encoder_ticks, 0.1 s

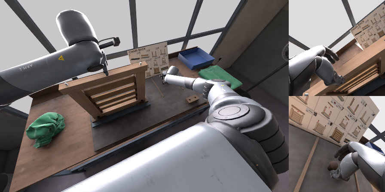R joints 34 55 -59 60 40 -31 56, 649 -476 59, 0 0 -100, 94 -34 0, 44, tips 17 16 123, 26 77 125, 6 77 125, -13 40 66. L joints 77 46 -61 121 55 -95 85, 537 -9 442, 0 -2 -100, -100 1 0, 56, tips 17 -10 124, 27 -82 125, 6 -83 125, -16 -83 121. Torso joints 800. Base. Head -24 55. Camera 116 -29 743, 52 -23 -82, -41 -91 0
2434,2672,1377,2735,2500,1699,2682,44,17,16,123,26,77,125,6,77,125,-13,40,66,2926,2576,1356,3428,2673,967,3014,56,17,-10,124,27,-82,125,6,-83,125,-16,-83,121,800,0,0,2048,1776,2674

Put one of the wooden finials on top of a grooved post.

2435,2650,1374,2702,2499,1718,2675,44,17,17,123,26,77,124,6,77,124,-13,40,66,2926,2576,1356,3428,2673,967,3014,56,17,-11,124,27,-82,125,6,-83,125,-16,-82,121,800,0,0,2048,1776,2674
